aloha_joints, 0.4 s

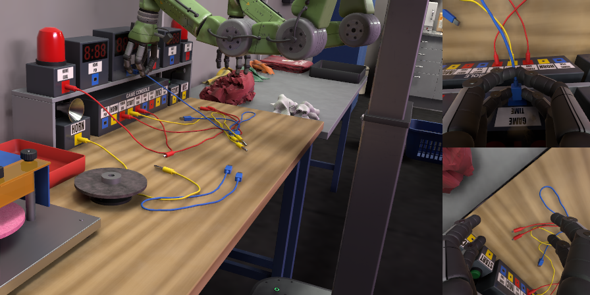R joints 14 -23 85 55 109 160 -51, 458 -293 154, -1 -1 -100, -83 56 0, 101, tips 18 -59 147, 18 58 147, -18 58 147, -18 -58 147. L joints -8 11 61 46 127 139 40, 605 121 175, 15 -2 -99, 9 100 0, 0, tips 19 5 144, 18 -6 143, -18 -12 146, -18 14 146. Torso joints 758. Base. Camera -149 1423 461, 32 -89 -32, -93 -37 9
[-0.148, 0.184, 1.059, 0.797, 2.209, 2.421, 0.703, 0.00, 0.019, 0.005, 0.144, 0.018, -0.006, 0.143, -0.018, -0.012, 0.146, -0.018, 0.014, 0.146, 0.244, -0.402, 1.477, 0.963, 1.901, 2.790, -0.885, 0.80, 0.018, -0.059, 0.147, 0.018, 0.058, 0.147, -0.018, 0.058, 0.147, -0.018, -0.058, 0.147, 0.758, 0.000, 0.000, 0.000]

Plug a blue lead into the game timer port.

[-0.151, 0.162, 1.127, 0.741, 2.225, 2.398, 0.721, 0.26, 0.019, 0.023, 0.147, 0.018, -0.026, 0.147, -0.018, -0.023, 0.146, -0.018, 0.022, 0.146, -0.047, -0.369, 1.349, 0.987, 2.065, 2.606, -0.311, 0.60, 0.018, -0.048, 0.147, 0.018, 0.040, 0.147, -0.018, 0.040, 0.147, -0.018, -0.040, 0.147, 0.756, 0.000, 0.000, 0.000]
